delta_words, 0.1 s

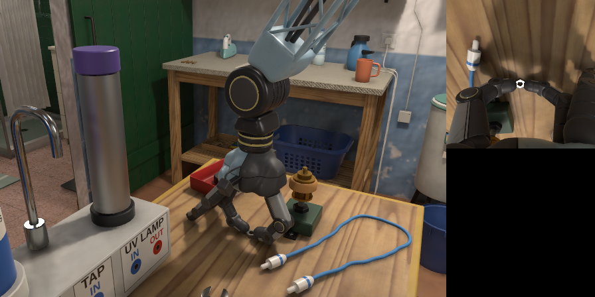R 59 423 613, 0 100 0, -79 0 61, 12, tips 0 -20 158, 30 121 161, 0 16 160, -30 121 161. Camera 429, 1 38 93, 100 -2 0

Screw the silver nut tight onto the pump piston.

R right 0 close 12t500501498i500503497m500496497r500503497
